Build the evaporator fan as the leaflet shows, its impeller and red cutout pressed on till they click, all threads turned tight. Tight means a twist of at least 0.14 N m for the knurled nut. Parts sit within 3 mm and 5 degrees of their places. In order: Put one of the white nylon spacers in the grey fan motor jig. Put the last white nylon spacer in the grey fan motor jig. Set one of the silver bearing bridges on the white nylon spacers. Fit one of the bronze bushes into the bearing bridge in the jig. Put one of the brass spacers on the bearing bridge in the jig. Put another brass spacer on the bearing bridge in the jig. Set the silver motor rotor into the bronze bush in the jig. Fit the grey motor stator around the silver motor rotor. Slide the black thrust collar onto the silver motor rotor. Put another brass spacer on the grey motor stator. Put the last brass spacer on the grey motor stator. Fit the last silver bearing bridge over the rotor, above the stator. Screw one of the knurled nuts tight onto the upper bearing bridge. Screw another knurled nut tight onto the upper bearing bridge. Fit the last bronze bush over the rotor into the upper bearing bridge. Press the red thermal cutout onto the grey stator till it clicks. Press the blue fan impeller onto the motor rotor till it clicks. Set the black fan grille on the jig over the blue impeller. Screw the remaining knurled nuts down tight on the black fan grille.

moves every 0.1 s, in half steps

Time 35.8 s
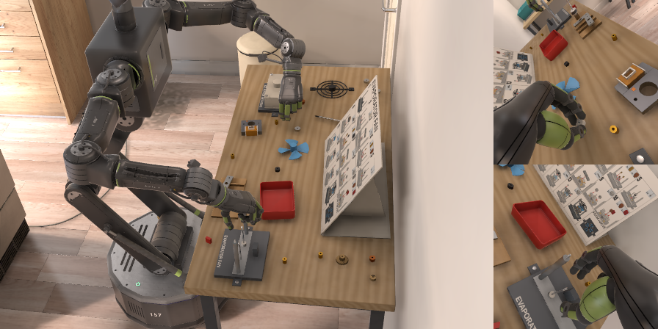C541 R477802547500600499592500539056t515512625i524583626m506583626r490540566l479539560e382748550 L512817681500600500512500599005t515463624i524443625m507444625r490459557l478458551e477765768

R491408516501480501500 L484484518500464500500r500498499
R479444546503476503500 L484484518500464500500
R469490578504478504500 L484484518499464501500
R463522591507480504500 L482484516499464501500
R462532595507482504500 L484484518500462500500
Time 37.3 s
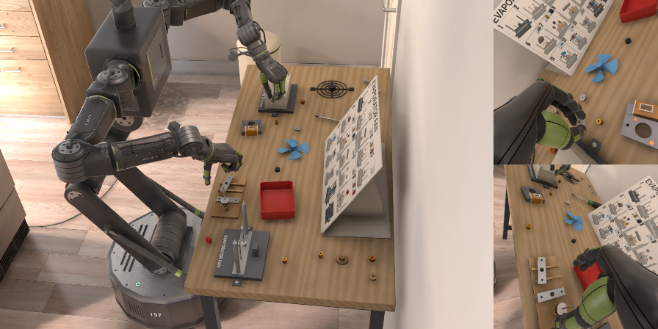C541 R462800591496600505576500564083t515498625i524596625m506596625r490540566l479539560e375748551 L501806693500600499425501566005t515463624i524443625m507444625r490457556l478458551e468758786

L495494506500492500500
hold
hold
hold
B501498498
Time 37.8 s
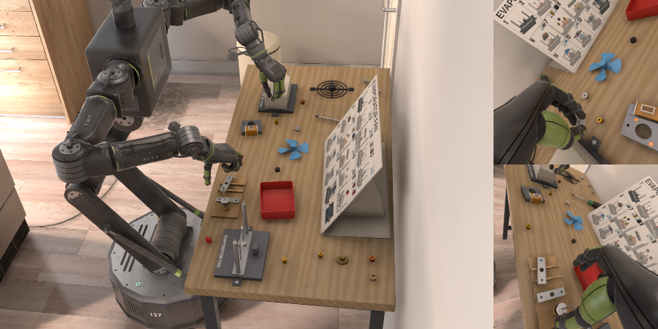C541 R462800591496600505576500565083t515498625i524596625m506596625r490540566l479539560e375748551 L501806693500600499422500563005t515463624i524443625m507444625r490457556l478458551e468757786

B504491492
B509482483
B514472474
Lm499503499 B518463466
L501500490 B521455459
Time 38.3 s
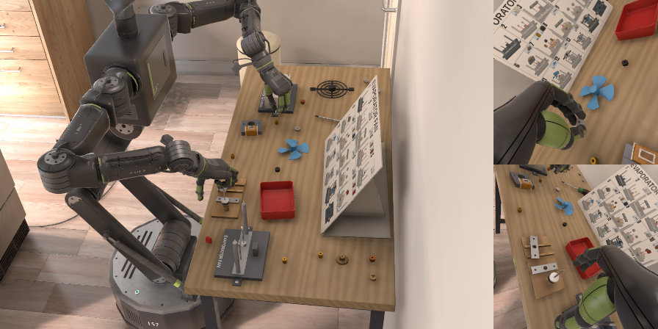C541 R458799575496600505581500559083t515498625i524596625m506596625r490540566l479539560e368748540 L504806674500600499427501569005t515463624i524443625m507444625r490457556l478458551e479758767

B523448453
B525443448
B527441445
R496498499500500500500 B527440444
R497496503 B527439444
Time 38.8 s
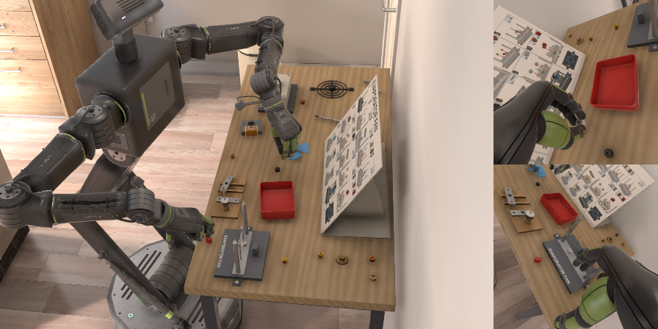C541 R441800525497600506592500540083t515498625i524596625m506596625r490540566l479539560e348748514 L507806612500600499444500583005t515463624i524443625m506444625r490457556l478458551e500758715

B526440446
B525444449
B523449453
B521456458
B517463466
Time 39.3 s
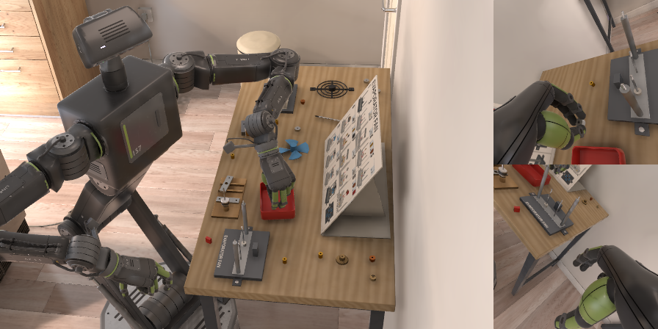C541 R418800488498600506597500523083t515498625i524596625m506596625r490540566l479539560e323747493 L498806561500600500459500591005t515463624i524443625m506444625r490457556l478458551e511757663

B513472474
B509481483
B505491491
hold
hold
